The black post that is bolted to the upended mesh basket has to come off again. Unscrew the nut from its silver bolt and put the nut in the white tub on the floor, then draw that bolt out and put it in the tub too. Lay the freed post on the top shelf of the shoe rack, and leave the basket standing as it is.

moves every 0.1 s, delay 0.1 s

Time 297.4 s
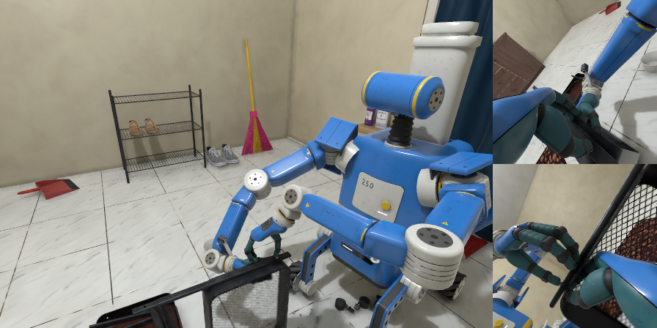C523 R521658422596474513513500401000t514537625i516558626m506543574e510625493 L513649421509600501599491509050t515486624i522421625m504421625e589596361

Rt502505498i501497499m500500499 Lt506490500
Rt502506497i501495498m500500497 Lm500501500
Rt502504499i500497499
Ri500497499m500500497
Rt501504499m500500497
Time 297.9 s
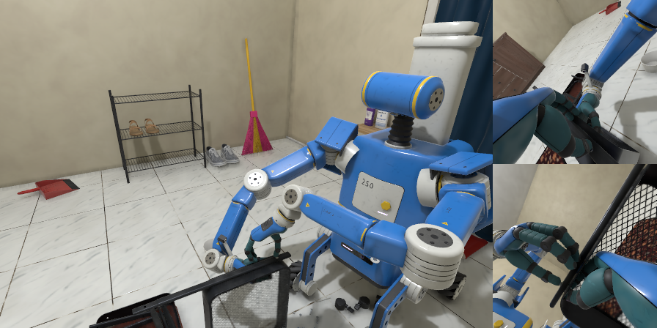C523 R521658422596474513513500401000t514538624i516557625m506544572e510625493 L513649421509600501599491510050t515486624i522421625m504421626e589596361

Rm500500497
hold
hold
R500499500500504500500 Lt507490500m500501499
R500499502500511500500
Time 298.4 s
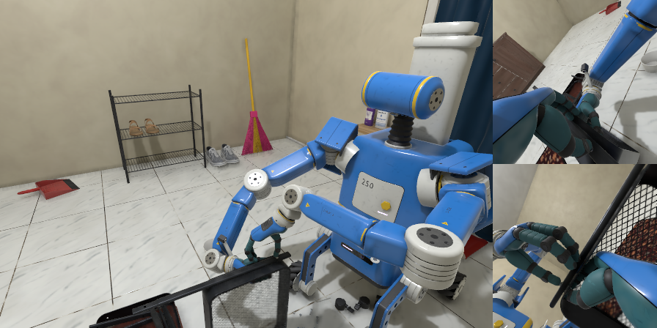C523 R521658422596474513513500401000t514538624i516557625m506544569e510625493 L513649421509600501599491510050t515486624i522421625m504421626e589596361

R500499503500517500500
R500500504500520500500
R500500503500521500500
R500500504501521500500e499494539
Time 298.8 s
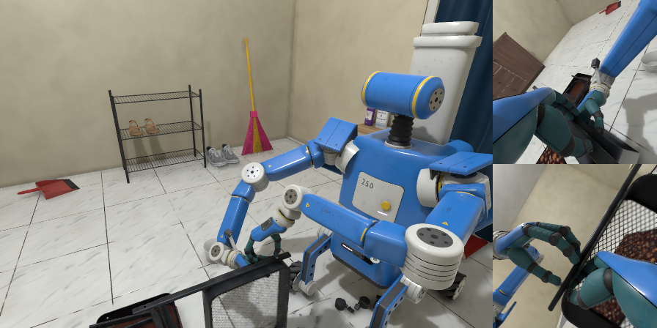C523 R521658422596474491491500400000t513538624i516557625m506544569e508623505 L513649421509600501599491510050t515486624i522421625m504421625e589596361

R501500503500521500500e502495537 Lt507490500
R501500503500521500500
R501500502500517499500
R500501501 Lm500500501
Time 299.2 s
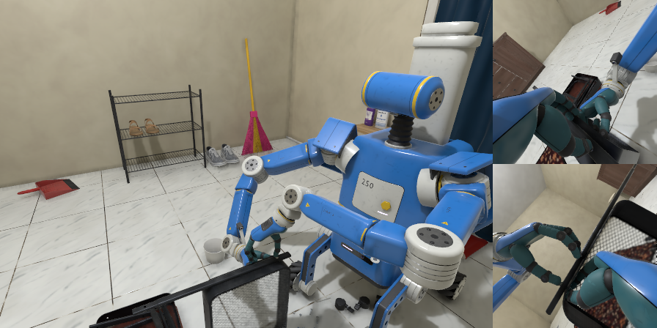C523 R521658422590474465464500407000t513538624i516557625m506544569e508622520 L513649421509600501599491510050t515486625i522421625m504421625e590596361

R500502500500503500500
hold
R500501500
hold
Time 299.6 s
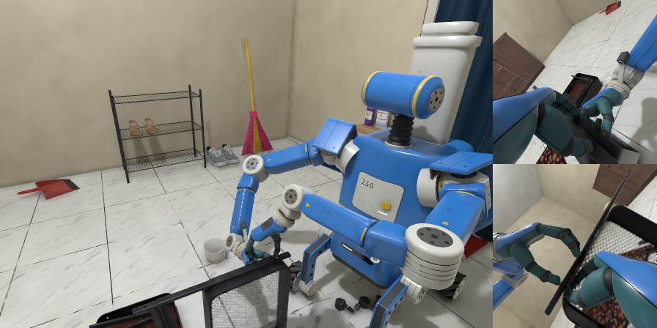C523 R521658423588474460459500409000t514538624i516557625m506544569e509622524 L513649422509600501599491510050t515486625i522421625m504421626e590596361

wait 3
R499501499
R499502499
Lm499500499
Rt502505499m500500499
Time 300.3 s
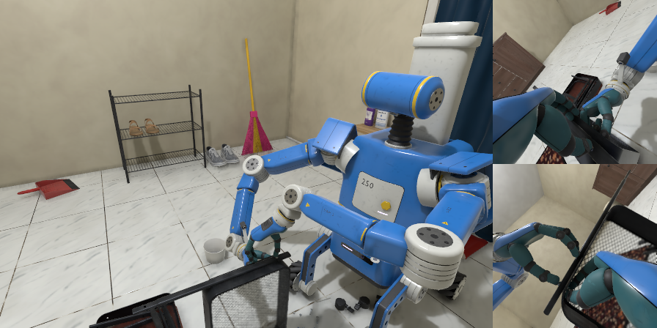C523 R521658422588474461459500409000t514538624i516556625m506544569e509623523 L513649422509600501599491510050t515486625i522421625m504421626e589596361

Rt502504499
hold
Rt501501500
Rt500499500i500501500m500500501 Lm500501500
Rt500497500i500502500
Rt500497500i499503500
hold
R500500500i500501500
R500500499500496499500
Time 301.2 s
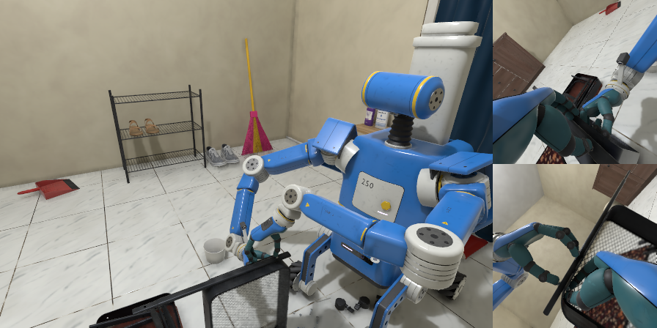C523 R521658422588474461459500409000t513536624i516558625m506544569e509623523 L513649422509600501599491509050t515486625i522421625m504420625e589596361

R499500498500489499500 Lt506491499
R499500497501482500500
R499499496501479500500 Lm500502500
R499499496500479500500t501498500
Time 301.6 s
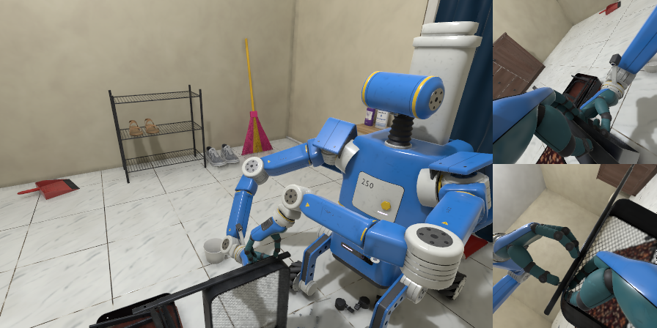C523 R521658422593474475474500403000t513536624i516558625m506544569e508623514 L513649422509600501599491509050t515486624i522421625m504420625e589596361

R500499496500479500500i500501500m500500501
R500499496500479500500t501498500
R500499496500479500500m500500501 Lm499502500
R500500497500484500500i499501501m500500502
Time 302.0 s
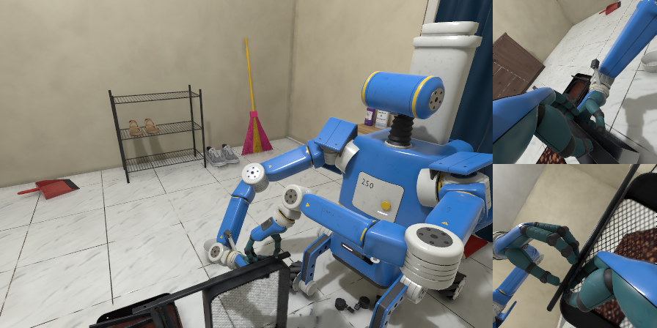C523 R521658422597474499499500400002t514534624i516558624m506544570e508624502 L513649422509600501599491509050t516486624i522421625m504420625e589596361

R500500498500491500500t501499500i499502501m500500502 Lt505491500
Rm500500502
Rm500500502
Rm500500502
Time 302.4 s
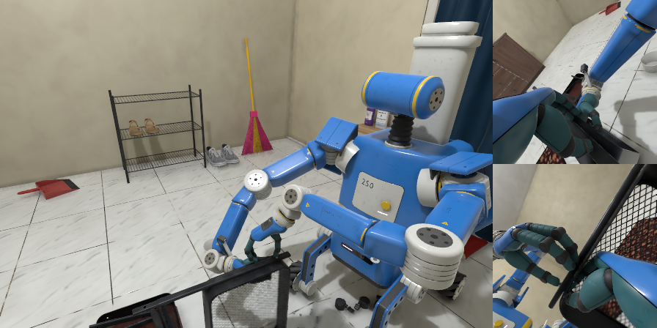C523 R521658422596474513514500401004t515533624i515560625m506544573e510626493 L513649422509600501599491509050t515486624i522421625m504421625e589596361

Rt500504500i500495500
R500500500m500500501 Lm500501500
Ri501494500 Lt506491501
Rt500499500
Rt501503499i501495498m500500499
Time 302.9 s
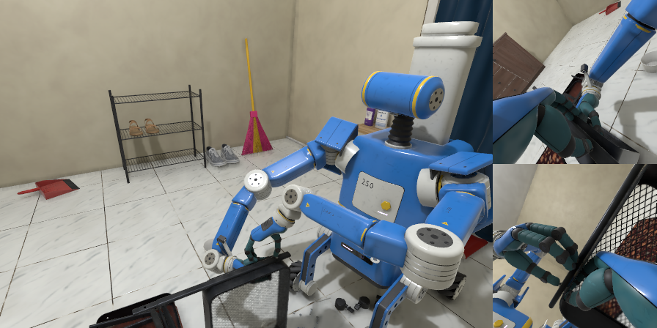C523 R521658422596474513514500401000t515535624i516557626m506544574e510626493 L513649422509600501599491509050t515486624i522421625m504421625e590596361

Rt501506498i501493497m500500497 L502514499
Rt501507498
Rt501507498m500500497
Ri501494498m500500497
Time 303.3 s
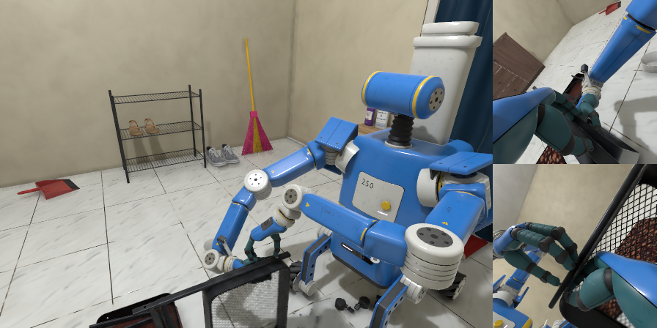C523 R521658422596474513514500401000t515536624i516555625m506544572e510626493 L513648422509600501599491510049t515485625i522421625m504421626e589596361

Rm500500497 Lt505492499
Rm500500497
hold
R500500500500501500500m500500497 Lm500501499
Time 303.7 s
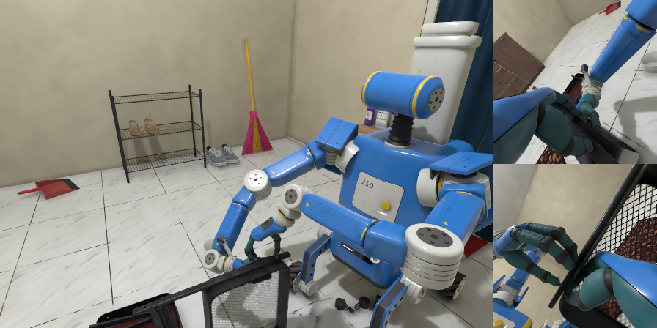C523 R521658422596474513513500401000t515536624i516555625m506544568e510626493 L513649422509600501599491509049t515485624i522421625m504421626e589596361

R500500501500508500500
R500499503500515500500
R500499504500519500500
R500499504500520500500
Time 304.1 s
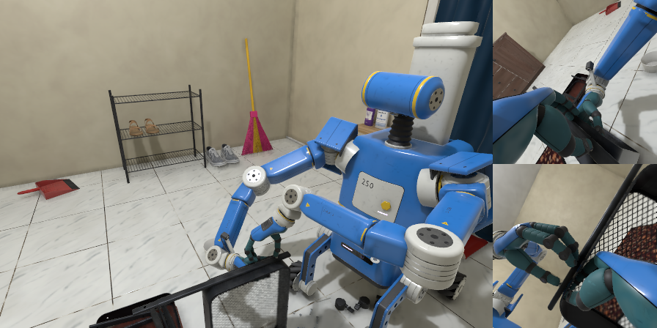C523 R521658422597474501501500400000t515536624i516555625m507544566e509624499 L513649422509600501599491510049t515485624i522421625m504421625e589596361

R500499504500521500500 Lm499500500
R501499504500521500500
R501499503500521500500 Lt505493500
R501499503500520499500e504498532
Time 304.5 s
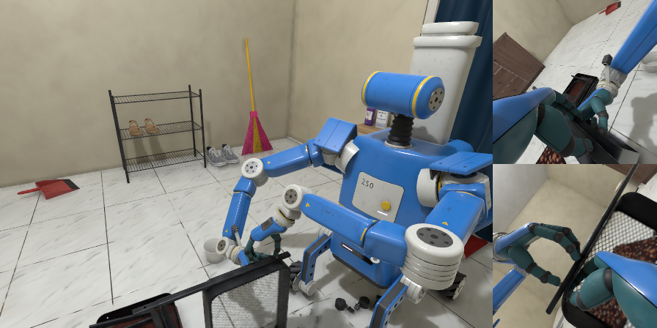C523 R521658422593475475474500404000t514537624i516555625m507544566e508623515 L513649422509600501599491510049t515485624i522421625m504421625e590596361

R501500502500513499500
R501501500t503505499i501495499m500500499
R500501499500501500500t503503499i501496499m500500501
hold
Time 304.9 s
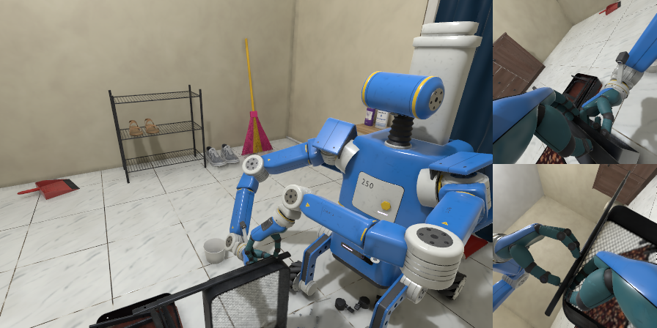C523 R521658422588474461459500409000t514537624i516556625m507544565e509622523 L513649422509600501599491510050t515486624i522421625m504421625e590596361

Rm500500502 Lm500500501
Ri500497499
hold
Rt501502500i500498500
R500500500t500500501i501500500m500500499
Rt500498500i500502500
Rt500497500i500503500 Lm501500499
hold
Ri500501500
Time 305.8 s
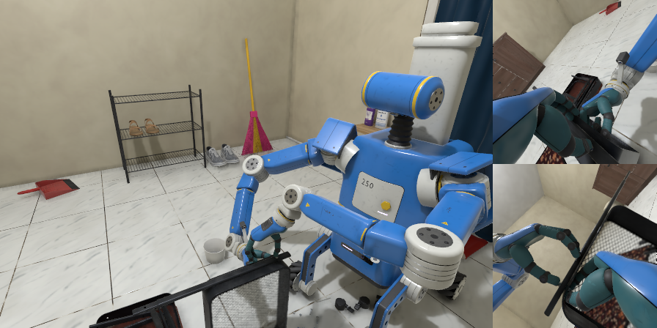C523 R521658422588474461459500409001t514535624i516558626m507544566e509622523 L513649422509600501599491510050t515486624i522421625m504421625e590596361

hold
Rt501498500 Lm499500500
R500500499500496500500
R499500498500489500500
R499500496501483500500t501498500
R499500496501480500500
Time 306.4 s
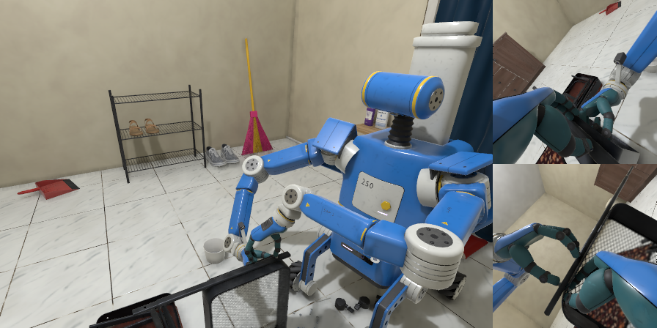C523 R521658422590474466465500406003t514533624i516558626m507544566e509622520 L513649422509600501599491510050t515485624i522421625m504421625e590596361

R500499496500479500500
R500499496500479500500t501500500 Lt505494500
R500499496500479500500
R500500496500479500500
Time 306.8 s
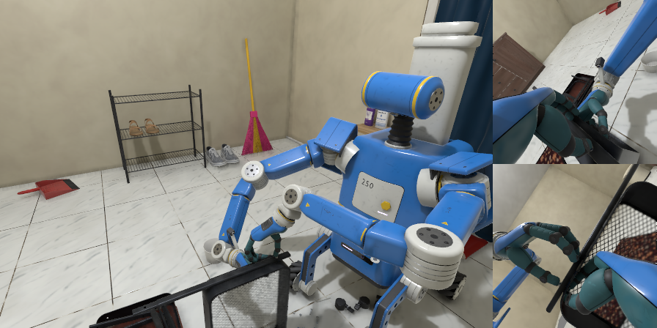C523 R521658422596474491491500400004t514532623i516558626m507544566e508623506 L513649422509600501599491510050t515485624i522421625m504421625e589596361

R500500497500483500500 Lt504494500m500500501
hold
Rt500501501i500502500m500500501
hold
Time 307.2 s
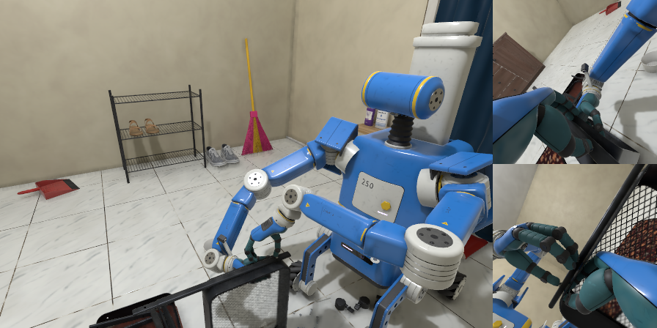C523 R521658422596474513513500401004t515532623i516558626m507544566e510625493 L513649422509600501599491510050t515486624i522421625m504420626e589596361

R500500500500500499500t500501500
Lm500500499
Lt504493501
Rt501504501i500495500m500499507
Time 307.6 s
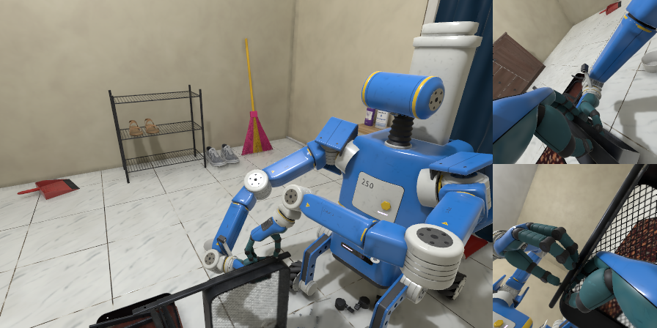C523 R521658422596474513514500401003t515533624i517560626m507544567e510626493 L513649422509600501599491510050t515486624i522421625m504420626e590596361

Rt501503501
Rt500503501i500494500
Rt500506500i499499500
Rt500504499i500495499
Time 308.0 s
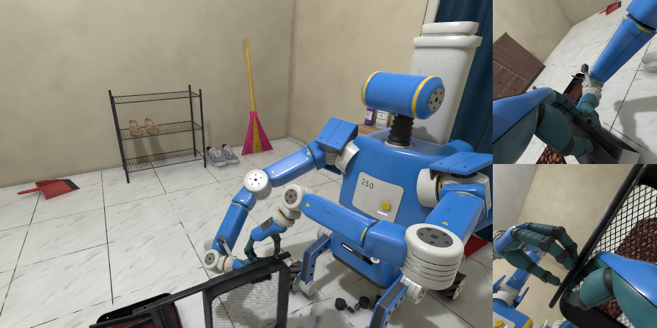C523 R521658422596474513513500401000t515535625i516557626m507543574e510626493 L513648422509600501599491510050t515486625i522421625m504420625e589596361

Rt501507498i501491497m500500498
Rt501504498i501492497m500500497
Ri501494498m500500497 Lt505493499
Rm500500497
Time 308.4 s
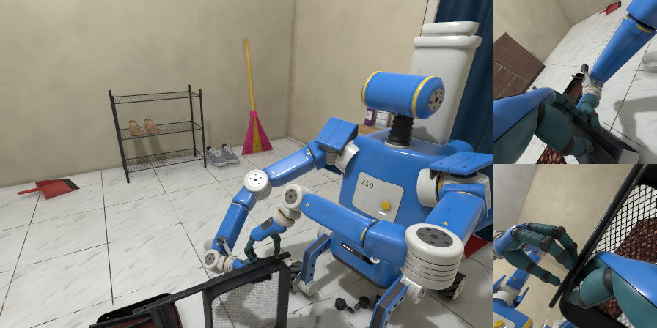C523 R521658422596474513513500401000t515537625i516556626m507543572e510626493 L513648422509600501599491510050t515486625i522421625m504420625e589596361

R500500500m500500497
hold
hold
R500500500500501500500
R500500501500507500500
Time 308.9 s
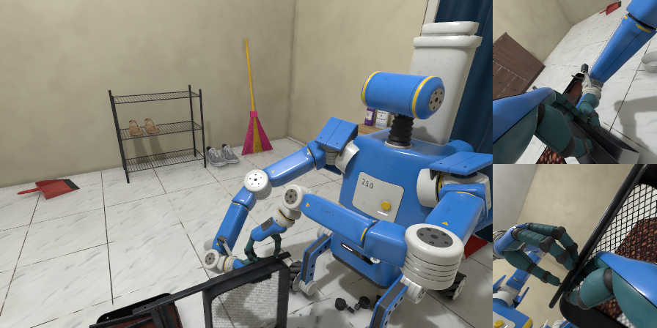C523 R521658422596474513513500401000t515537624i516556626m507543569e510626493 L513649422509600501599491510050t515486624i522421625m504420625e589596361

R500499503500515500500
R500499504500520500500
R500499504501521500500
R500499503501521500500
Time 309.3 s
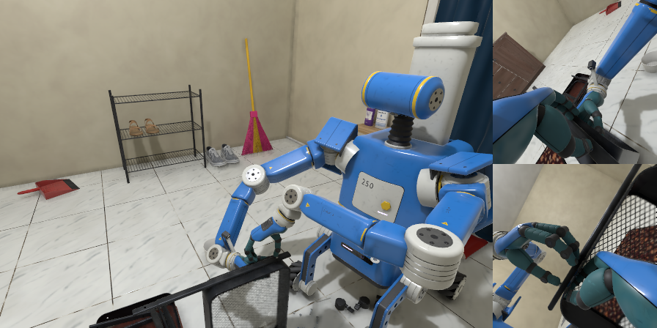C523 R521658422597474497497500400000t514537624i516556626m507543569e508624503 L513649422509600501599491510050t515486624i522421625m504420625e589596361

R501499503500521500500i501494498 Lt505494501
R501499503500521500500t502505499m500501499
R501500503500519500500m500501498 Lt505493501
R501501502500513500500
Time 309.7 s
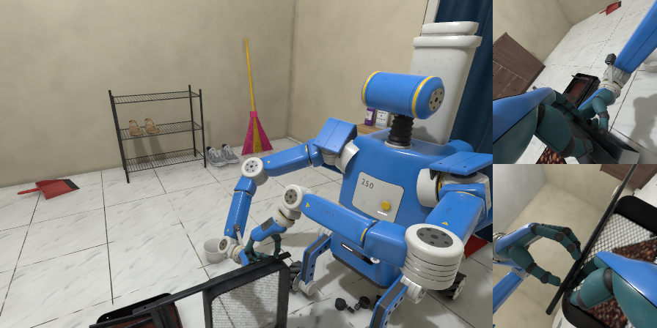C523 R521658422591474467466500406000t513537624i516555626m507544568e509622522 L513649421509600501599491510050t515486624i522421625m504420625e590596361

Ri501494498
R500501500m500500499
Rt502506498
Rm500500499 Lt505493500
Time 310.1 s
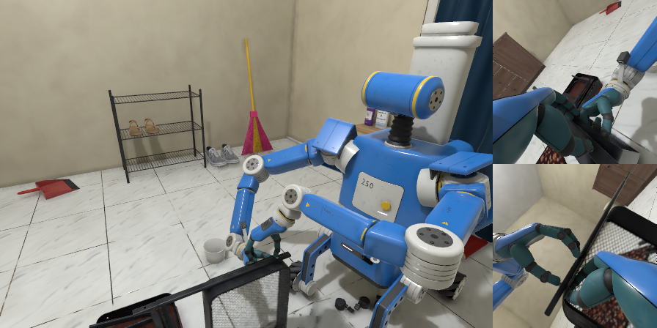C523 R521658422588474460459500409000t514537624i516555626m507544567e510623524 L513649421509600501599491510050t515486625i522421625m504420625e589596361

hold
Rm500500499
Rt501503499i501497499
R500500500500501499500t499500500i500499500m500500501
R500500499500498499500t500498500i500502500m500500501
R499500498500490500500t500496500i499504500 Lt505493499
